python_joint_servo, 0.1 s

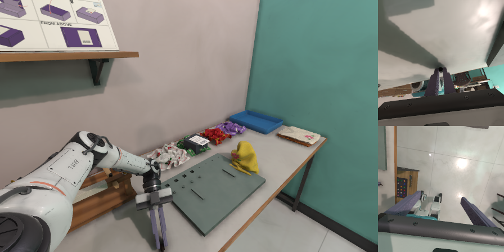R joints 135 32 -106 93 -52 97 -122, 416 -145 416, 0 0 -100, 0 -100 0, 128. L joints 70 66 -121 57 -28 87 34, 309 410 18, -30 -73 -61, 92 -38 0, 13. Torso joints 391. Base. Head 49 24. Camera 131 69 614, 60 69 -41, 75 -66 0
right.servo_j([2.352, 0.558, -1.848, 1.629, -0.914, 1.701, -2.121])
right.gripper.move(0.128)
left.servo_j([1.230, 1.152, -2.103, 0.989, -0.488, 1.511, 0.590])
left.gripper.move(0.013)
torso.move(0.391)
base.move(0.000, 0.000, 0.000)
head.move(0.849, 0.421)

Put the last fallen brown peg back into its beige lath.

right.servo_j([2.353, 0.559, -1.848, 1.631, -0.914, 1.701, -2.120])
left.servo_j([1.259, 1.176, -2.102, 1.023, -0.507, 1.515, 0.613])
left.gripper.move(0.000)
